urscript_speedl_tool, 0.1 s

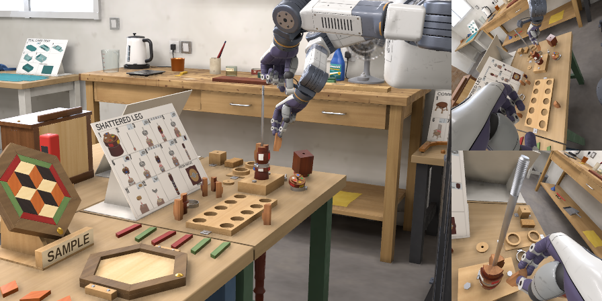R 175 419 2024, -24 96 -12, -37 2 93, 8, tips 15 35 124, 23 58 125, 6 56 125, -10 43 56, -22 42 51. L 141 218 1488, 0 100 0, 18 0 -98, 23, tips 16 -21 107, 17 -73 108, 6 -44 74, -10 -40 66, -21 -39 59. Base. Camera 587, 0 23 97, 100 0 0

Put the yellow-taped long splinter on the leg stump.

speedl(in_tool([0.031, 0.031, 0.045, -0.02, -0.06, 0.22]), a=5) # right
rq_move(255) # right
set_thumb([0.000, 0.000, 0.000]) # right
set_index([0.000, 0.000, 0.000]) # right
set_middle([0.000, 0.000, 0.000]) # right
set_ring([0.000, 0.000, 0.000]) # right
set_little([0.000, 0.000, 0.000]) # right
speedl(in_tool([0.000, 0.000, 0.000, 0.00, 0.00, 0.00]), a=5) # left
rq_move(195) # left
set_thumb([0.000, 0.000, 0.000]) # left
set_index([0.000, 0.000, 0.000]) # left
set_middle([0.000, 0.000, 0.000]) # left
set_ring([0.000, 0.000, 0.000]) # left
set_little([0.000, 0.000, 0.000]) # left
set_base([0.000, 0.000, 0.00])
